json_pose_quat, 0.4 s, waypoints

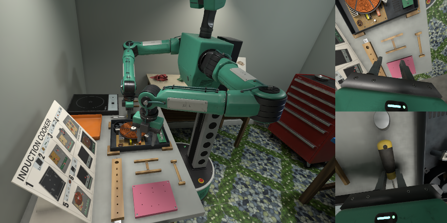R 493 27 18, 0 0 -100, 1 100 0, 26. L 451 479 181, 0 -5 -100, -87 49 -3, 52. Base. Camera 561 1035 661, -27 -82 -50, -96 24 12
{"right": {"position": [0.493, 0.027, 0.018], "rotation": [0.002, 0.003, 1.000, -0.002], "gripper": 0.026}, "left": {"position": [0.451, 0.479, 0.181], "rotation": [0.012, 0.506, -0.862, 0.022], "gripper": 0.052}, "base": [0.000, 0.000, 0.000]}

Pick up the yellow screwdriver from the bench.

{"right": {"position": [0.495, 0.045, 0.072], "rotation": [-0.003, 0.077, 0.996, 0.037], "gripper": 0.000}, "left": {"position": [0.465, 0.433, 0.207], "rotation": [0.075, 0.695, -0.711, 0.076]}, "base": [0.001, 0.000, 0.000]}
